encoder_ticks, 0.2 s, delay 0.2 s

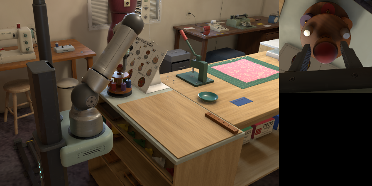R joints -8 43 59 92 -39 68 -141, 414 397 167, 0 0 -100, -60 80 0, 55. Torso joints 565. Base. Camera -342 -1039 786, 48 76 -44, 85 -52 3
1961,2538,2724,3099,1600,2820,447,55,565,0,0,2048

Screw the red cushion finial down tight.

1963,2539,2726,3099,1599,2820,438,15,565,0,0,2048
